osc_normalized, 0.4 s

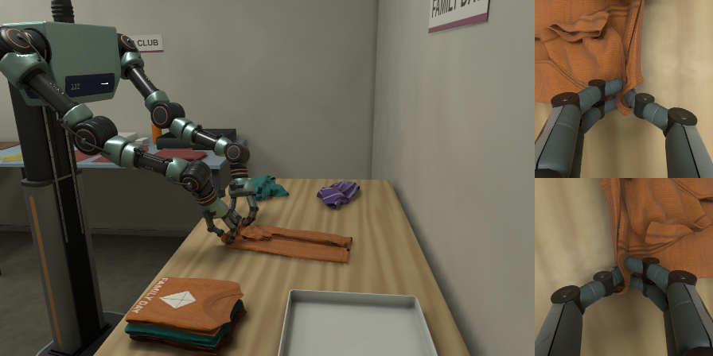R 622 -62 34, 20 36 -91, 98 -4 21, 0, tips 0 -7 142, 12 9 145, -12 10 145. L 626 62 34, 20 -35 -91, -98 -4 -20, 0, tips 0 7 142, 12 -9 145, -12 -10 145. Base. Camera 1145 -1145 565, -32 90 -28, 94 33 -3

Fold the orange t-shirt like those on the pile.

[0.035, -0.002, 0.120, 0.094, 0.020, -0.046, 1.00, 0.000, 0.000, 0.000, 0.000, 0.000, 0.000, 0.000, 0.000, 0.000, 0.033, 0.007, 0.118, -0.086, 0.025, 0.046, 1.00, 0.000, 0.063, 0.039, 0.000, -0.050, 0.022, 0.000, -0.051, 0.026, 0.000, 0.000, 0.000]
